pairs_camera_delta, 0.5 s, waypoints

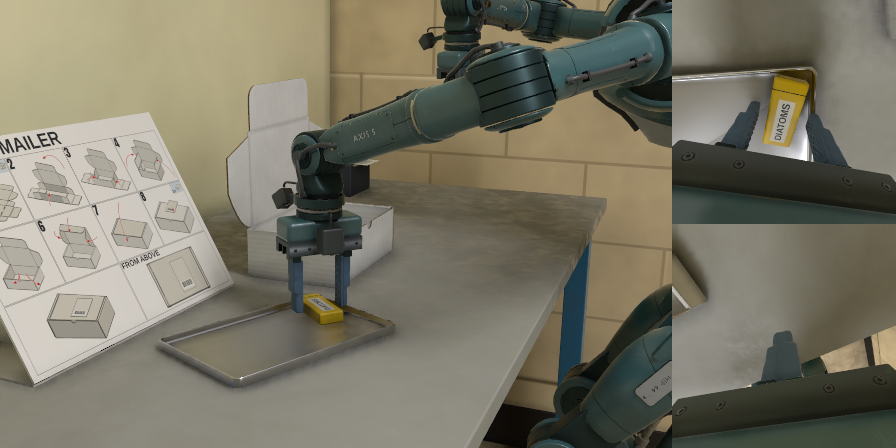R 236 -207 1611, 4 95 31, 56 -28 78, 0. L -23 107 1203, -1 97 24, 90 -10 43, 57. Base. Camera 416, 0 -97 -24

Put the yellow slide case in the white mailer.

R: position x=+0 y=+0 z=+0 | L: position x=+0 y=-1 z=+0 rotation rx=+0.1 ry=+0.0 rz=-0.2 grip=-23 | base forward=+0 left=+0 turn_left=+0.0
